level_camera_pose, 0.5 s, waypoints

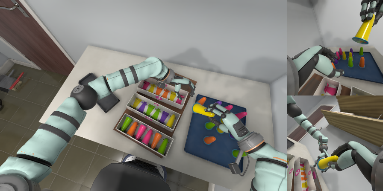R 206 450 135, -39 71 59, -32 -70 64, 17, tips 13 24 104, 18 54 105, 4 54 105. L 165 549 249, 29 78 -55, -95 17 -27, 38, tips 13 -14 104, 18 -65 105, 3 -64 105. Base. Camera 760, -4 91 42, 100 5 0
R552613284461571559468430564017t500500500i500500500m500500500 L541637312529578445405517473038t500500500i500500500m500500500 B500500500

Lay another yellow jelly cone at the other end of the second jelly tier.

R548625294475566571474425561003t501511497i500494499m500496499 L546627303521573435404501471038t501500500 B500499500
